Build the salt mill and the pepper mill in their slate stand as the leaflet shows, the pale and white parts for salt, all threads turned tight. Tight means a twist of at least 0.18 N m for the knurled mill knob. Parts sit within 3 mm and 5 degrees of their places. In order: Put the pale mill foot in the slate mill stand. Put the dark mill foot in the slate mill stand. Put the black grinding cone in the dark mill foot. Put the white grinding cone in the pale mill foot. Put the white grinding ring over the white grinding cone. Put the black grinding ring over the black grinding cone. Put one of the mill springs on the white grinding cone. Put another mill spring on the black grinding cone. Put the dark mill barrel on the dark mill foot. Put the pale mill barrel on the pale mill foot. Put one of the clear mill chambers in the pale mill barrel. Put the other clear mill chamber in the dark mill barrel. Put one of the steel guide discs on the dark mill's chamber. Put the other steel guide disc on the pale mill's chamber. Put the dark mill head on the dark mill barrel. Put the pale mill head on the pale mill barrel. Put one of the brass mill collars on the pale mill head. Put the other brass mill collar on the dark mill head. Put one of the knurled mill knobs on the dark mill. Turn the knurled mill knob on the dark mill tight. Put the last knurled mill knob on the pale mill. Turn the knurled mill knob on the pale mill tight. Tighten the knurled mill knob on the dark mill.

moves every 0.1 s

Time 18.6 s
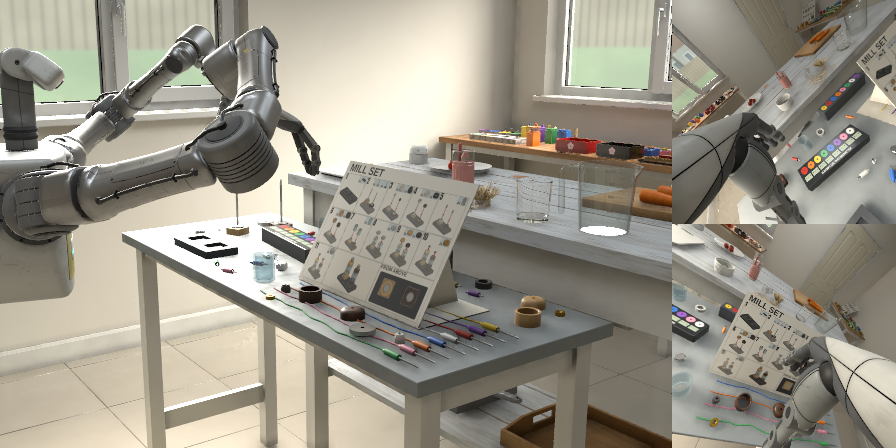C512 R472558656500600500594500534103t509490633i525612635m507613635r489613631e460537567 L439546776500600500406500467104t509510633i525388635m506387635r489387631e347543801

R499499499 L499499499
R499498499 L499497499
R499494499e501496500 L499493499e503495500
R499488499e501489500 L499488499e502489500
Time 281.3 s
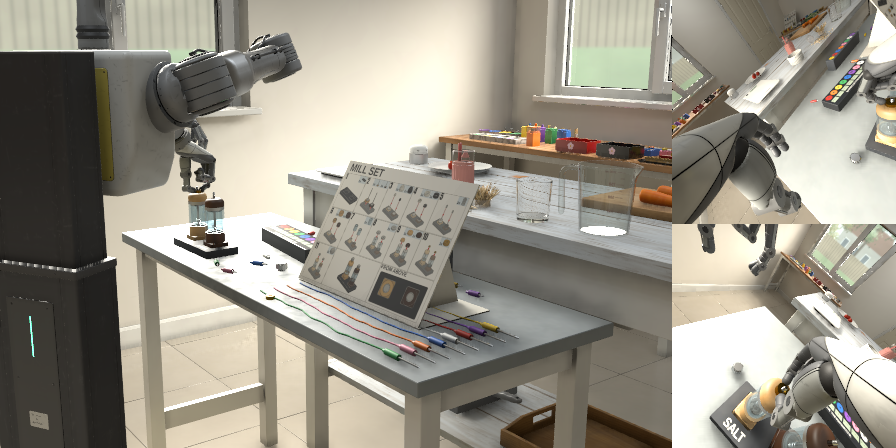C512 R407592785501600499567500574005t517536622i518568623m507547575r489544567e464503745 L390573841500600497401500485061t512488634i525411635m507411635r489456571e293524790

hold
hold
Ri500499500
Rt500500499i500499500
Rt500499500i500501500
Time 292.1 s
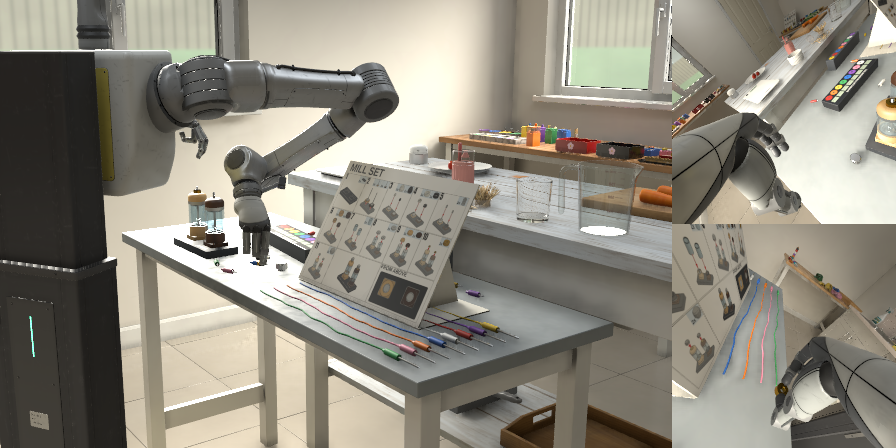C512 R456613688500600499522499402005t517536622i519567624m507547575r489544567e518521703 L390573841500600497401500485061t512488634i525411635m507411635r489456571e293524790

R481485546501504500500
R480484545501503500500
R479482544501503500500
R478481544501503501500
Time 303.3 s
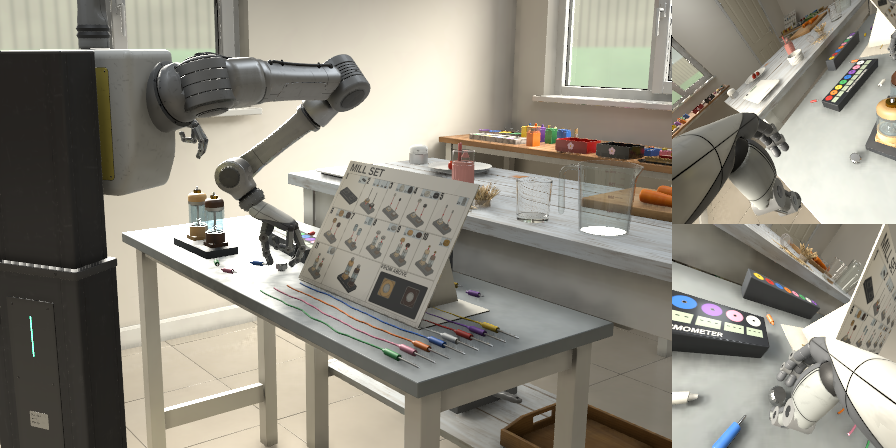C512 R467622721500600500599500485037t514524634i525577636m507577635r489544571e503517722 L390573841500600497401500485061t512488634i525411635m507411635r489456571e293523790

R500507499
R500502499
hold
Rt500502500i500498500m500499500
Rt501505500i500495500m500495500
Ri500495500
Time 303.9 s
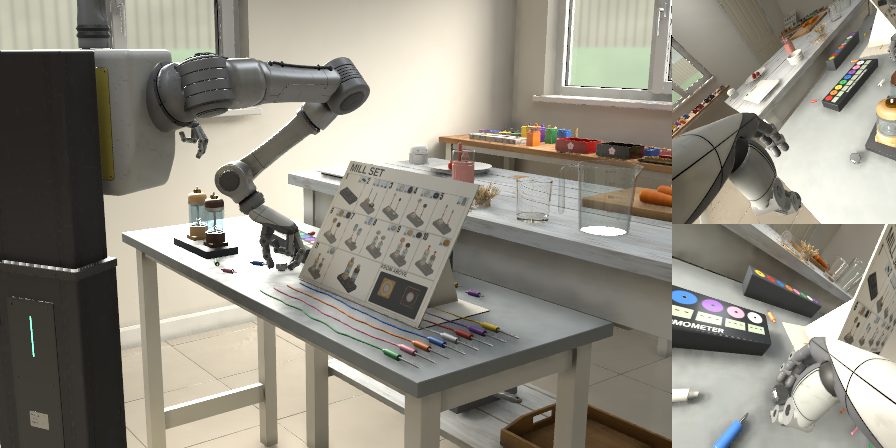C512 R467624721500600500599500485030t515527634i525574636m507574635r489544571e503519722 L390573841500600497401500485061t512488634i525411635m507411635r489456571e293523790

Rt501504500i500494500m500495500
Rt501504500i500495500m500495500
Rm500495500
Rt500499500i500499500m499500500
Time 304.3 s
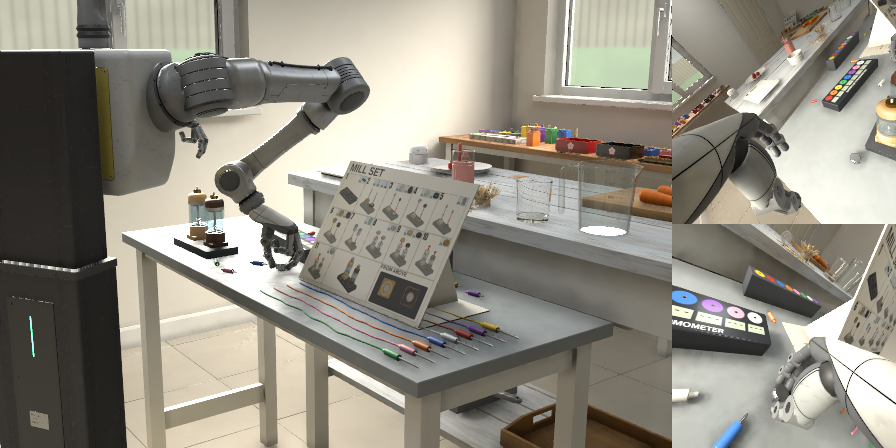C512 R467624721500600500599500485023t515530634i525569636m507569635r489544571e503519722 L390573841500600497401500485061t512488634i525411635m507411635r489456571e293523790

Rt501512497i499493498m500496498r500500499
Rt502524492i498488496m500490495r500500497
Rt503527490i498486495m500488495r500500497
Rt502524492m499490496r500500497
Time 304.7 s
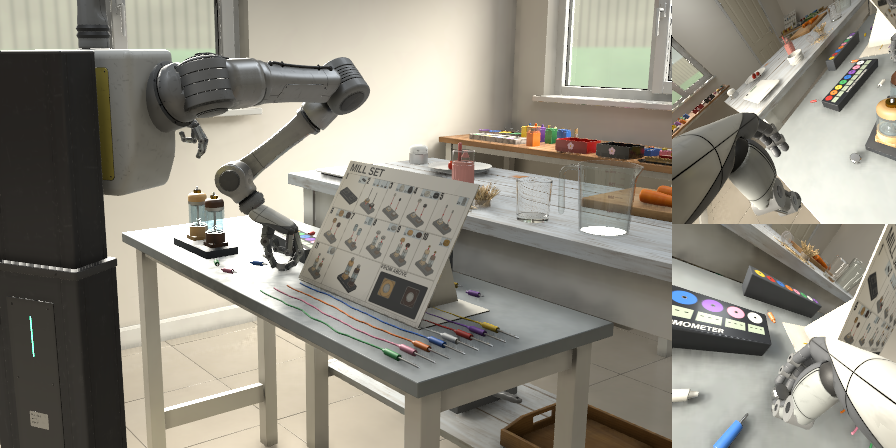C512 R467624721500600500599500485019t516533633i526569636m507568634r489544568e503519722 L390573841500600497401500485061t512488634i525411635m507411635r489456571e293523790

Rt502523492m499489496r500500497
Rt502521493m500490496r500500497
R500498499t501519494i498488496m500492497r500500497
R500489499t501518495r500501497
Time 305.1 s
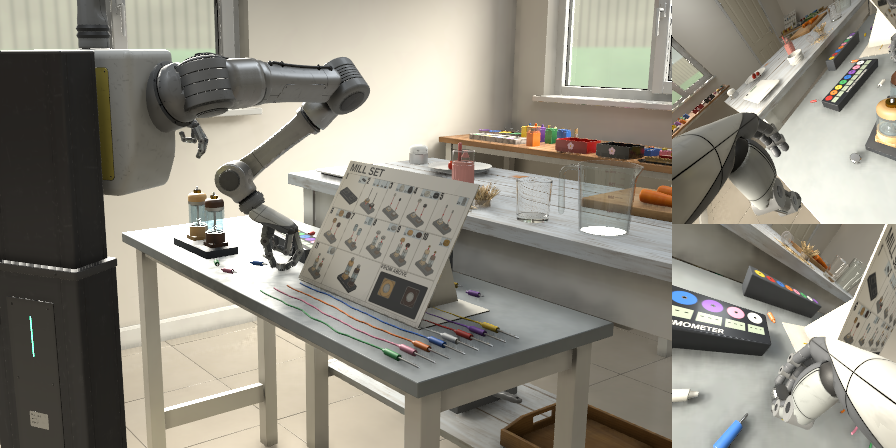C512 R467623721500600500599500485019t516532634i525568635m506568634r489544564e503519722 L390573841500600497401500485061t512488634i525411635m507411635r489456571e293523790

R500479500500498500500t501517495i499489497m500493498r500501497
R497476504500492500500t501516495i499490497m500494498r500501497
R493478509500485500500t501516495
R488478515500481500500t501515496i498491497m500494498r500501499
